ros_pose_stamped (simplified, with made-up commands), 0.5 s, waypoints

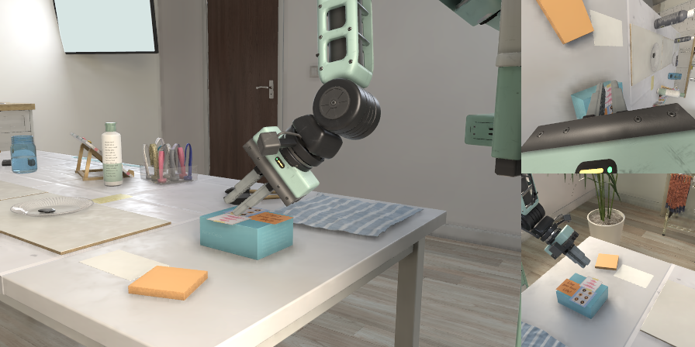R 482 312 94, 66 36 -66, 60 27 75, 12. Camera -137 757 270, 77 -61 -17, -62 -78 0
pose: {position: {x: 0.4816, y: 0.3121, z: 0.0939}, orientation: {x: 0.485, y: 0.770, z: 0.362, w: 0.202}}
gripper: {position: 0.0124}

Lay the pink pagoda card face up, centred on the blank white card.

pose: {position: {x: 0.4749, y: 0.3069, z: 0.0821}, orientation: {x: 0.548, y: 0.702, z: 0.358, w: 0.280}}
